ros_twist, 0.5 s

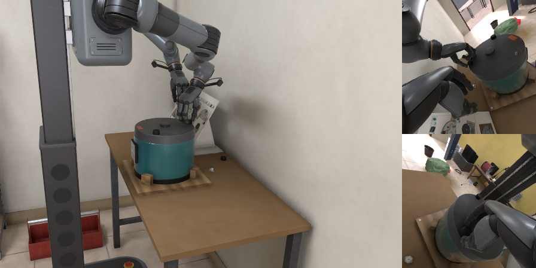R 401 70 238, 0 0 -100, -89 -45 0, 27, tips 16 25 124, 26 69 124, 6 69 125, -13 40 66. L 409 249 272, 0 0 -100, -17 99 0, 29, tips 17 -24 123, 26 -70 125, 6 -69 124, -13 -40 67. Base. Camera -116 -1300 682, 36 87 -33, 93 -37 5

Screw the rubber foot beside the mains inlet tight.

right_twist: {linear: {x: -0.001, y: 0.000, z: 0.001}, angular: {x: 0.00, y: 0.00, z: 0.00}}
right_gripper: {position: 0.020}
right_thumb: {thumb_x: 0.002, thumb_y: 0.002, thumb_z: 0.000}
right_index: {index_x: 0.000, index_y: -0.015, index_z: 0.000}
right_middle: {middle_x: 0.000, middle_y: -0.008, middle_z: 0.001}
right_ring: {ring_x: 0.000, ring_y: 0.000, ring_z: 0.000}
left_twist: {linear: {x: 0.000, y: 0.000, z: 0.000}, angular: {x: 0.00, y: 0.00, z: 0.00}}
left_gripper: {position: 0.029}
left_thumb: {thumb_x: 0.000, thumb_y: 0.000, thumb_z: 0.000}
left_index: {index_x: 0.000, index_y: 0.000, index_z: 0.000}
left_middle: {middle_x: 0.000, middle_y: 0.000, middle_z: 0.000}
left_ring: {ring_x: 0.000, ring_y: 0.000, ring_z: 0.000}
cmd_vel: {linear: {x: 0.000, y: 0.000}, angular: {z: 0.000}}
